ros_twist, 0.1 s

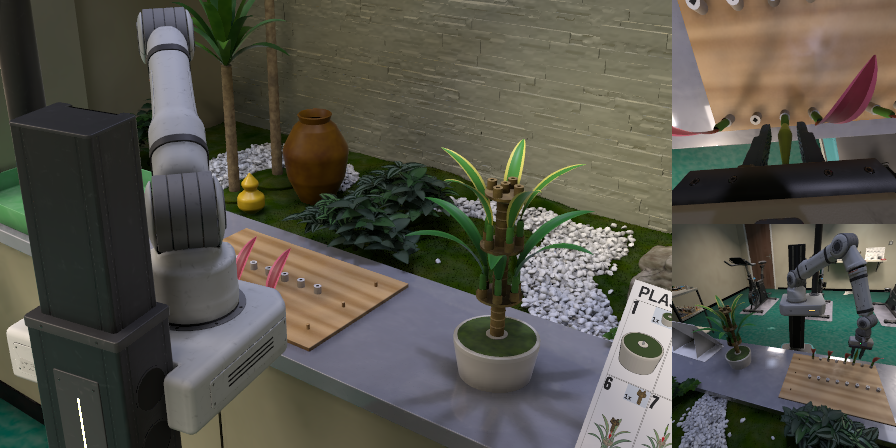R 490 352 79, 0 0 -100, -19 -98 0, 32. Base. Camera -988 -831 999, 80 44 -41, 47 -88 -2

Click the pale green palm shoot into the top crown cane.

twist: {linear: {x: 0.001, y: 0.001, z: -0.010}, angular: {x: 0.00, y: 0.00, z: 0.00}}
gripper: {position: 0.000}
cmd_vel: {linear: {x: 0.000, y: 0.000}, angular: {z: 0.00}}
